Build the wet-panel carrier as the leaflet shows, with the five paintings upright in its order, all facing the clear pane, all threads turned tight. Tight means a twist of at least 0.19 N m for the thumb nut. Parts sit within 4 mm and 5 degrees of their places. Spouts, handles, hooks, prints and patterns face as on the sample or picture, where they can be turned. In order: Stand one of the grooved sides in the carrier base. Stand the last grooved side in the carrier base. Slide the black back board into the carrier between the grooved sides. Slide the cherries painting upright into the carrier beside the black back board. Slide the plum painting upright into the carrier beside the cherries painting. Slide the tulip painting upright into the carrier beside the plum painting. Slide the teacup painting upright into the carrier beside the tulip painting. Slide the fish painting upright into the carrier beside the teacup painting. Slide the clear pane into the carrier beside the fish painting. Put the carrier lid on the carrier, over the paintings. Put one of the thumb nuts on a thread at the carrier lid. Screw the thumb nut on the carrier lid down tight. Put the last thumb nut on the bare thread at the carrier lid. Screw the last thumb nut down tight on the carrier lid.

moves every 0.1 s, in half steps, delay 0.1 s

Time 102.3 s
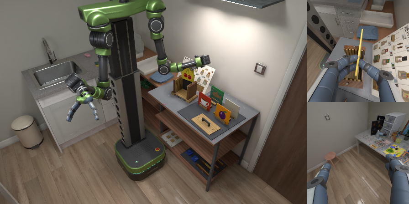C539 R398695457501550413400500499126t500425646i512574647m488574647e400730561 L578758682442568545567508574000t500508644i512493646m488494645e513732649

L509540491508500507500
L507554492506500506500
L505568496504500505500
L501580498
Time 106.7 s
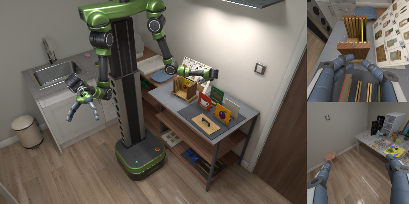C539 R398695457501550413400500499126t500425646i512574647m488574647e400730561 L599778654452575546576509565017t500518645i512483647m488484646e528729642

L565520412486510488500
L551516430487508490500
L537512450490506492500
L521506471
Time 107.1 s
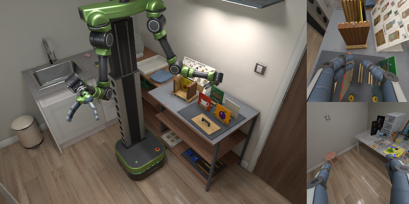C539 R398695457501550413400500499126t500425646i512574647m488574647e400730561 L609782640459580543580509559017t500518645i512483647m488484646e538724635

hold
L502500497498502499500
hold
L499498502
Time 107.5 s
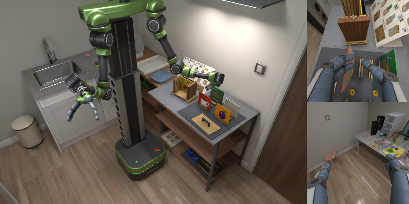C539 R398695457501550413400500499126t500425646i512574647m488574647e400730561 L611782638460581543581509558017t500518645i512483647m488484646e539724635

hold
B502499500
B509498500
B519496501
B530493502
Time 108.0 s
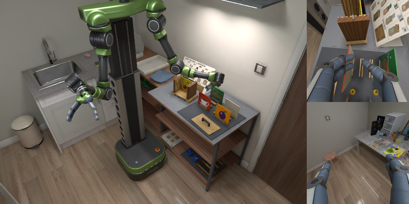C539 R398695456501550413400500499126t500425646i512574647m488574647e402730557 L611782636461582542581509558017t500518645i512483647m488484646e540724631

B538490503
B545489503
B550488503
B554488503
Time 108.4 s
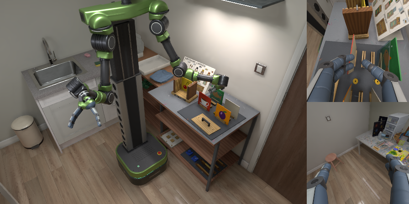C539 R405695442501550413400500498126t500425646i512574647m488574647e407730545 L617782624460581542580509559017t500518645i512483647m488484646e545724620

B554487504
B553487504
B549488503
B545490502
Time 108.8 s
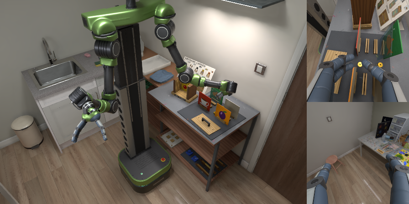C539 R418695416502550414400500497126t500425646i512574647m488574647e419730518 L627782601460581542580509560017t500518645i512483647m488484646e556724594

B538491502
B530493502
B520495502
B510498501
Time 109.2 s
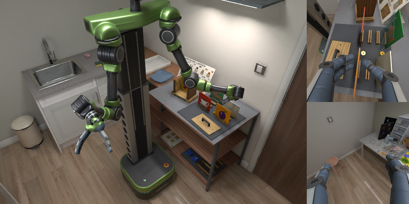C539 R425696402503550414400500497126t500425646i512574647m488574647e424730507 L633782588460581542579509560017t500518645i512483647m488484646e560724584

hold
hold
hold
hold
